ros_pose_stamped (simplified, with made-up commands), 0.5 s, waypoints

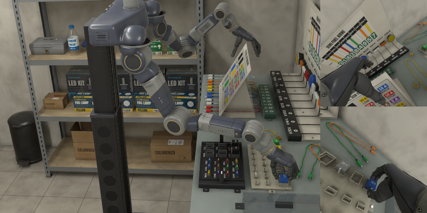R 638 -299 37, 5 0 -100, 100 1 5, 31, tips 15 24 124, 23 69 126, 6 71 125, -10 41 66, -21 39 59. L 510 302 323, 0 0 -100, -100 0 0, 96, tips 15 12 123, 21 -106 124, 4 -106 125, -13 -107 122, -28 -104 102. Base. Camera 406 -1758 1035, -14 89 -43, 99 13 -5
right_pose: {position: {x: 0.6382, y: -0.2985, z: 0.0372}, orientation: {x: 0.704, y: 0.710, z: 0.016, w: 0.017}}
right_gripper: {position: 0.0313}
right_thumb: {thumb_x: 0.0152, thumb_y: 0.0238, thumb_z: 0.1242}
right_index: {index_x: 0.0234, index_y: 0.0695, index_z: 0.1255}
right_middle: {middle_x: 0.0060, middle_y: 0.0705, middle_z: 0.1250}
right_ring: {ring_x: -0.0097, ring_y: 0.0406, ring_z: 0.0660}
right_little: {little_x: -0.0209, little_y: 0.0391, little_z: 0.0591}
left_pose: {position: {x: 0.5100, y: 0.3018, z: 0.3225}, orientation: {x: 0.707, y: -0.707, z: -0.001, w: 0.001}}
left_gripper: {position: 0.0960}
left_thumb: {thumb_x: 0.0151, thumb_y: 0.0120, thumb_z: 0.1231}
left_index: {index_x: 0.0211, index_y: -0.1057, index_z: 0.1242}
left_middle: {middle_x: 0.0040, middle_y: -0.1062, middle_z: 0.1253}
left_ring: {ring_x: -0.0125, ring_y: -0.1069, ring_z: 0.1215}
left_little: {little_x: -0.0281, little_y: -0.1044, little_z: 0.1022}
base: {forward: 0.0000, left: 0.0000, turn_left: 0.000}

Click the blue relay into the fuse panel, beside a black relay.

right_pose: {position: {x: 0.6383, y: -0.2987, z: 0.0374}, orientation: {x: 0.704, y: 0.710, z: 0.016, w: 0.018}}
right_gripper: {position: 0.0133}
right_thumb: {thumb_x: 0.0161, thumb_y: 0.0348, thumb_z: 0.1225}
right_index: {index_x: 0.0227, index_y: 0.0612, index_z: 0.1249}
right_middle: {middle_x: 0.0060, middle_y: 0.0649, middle_z: 0.1243}
right_ring: {ring_x: -0.0097, ring_y: 0.0406, ring_z: 0.0650}
right_little: {little_x: -0.0209, little_y: 0.0391, little_z: 0.0582}
left_pose: {position: {x: 0.5098, y: 0.3017, z: 0.3226}, orientation: {x: 0.707, y: -0.707, z: 0.000, w: 0.001}}
base: {forward: 0.0001, left: 0.0000, turn_left: 0.000}
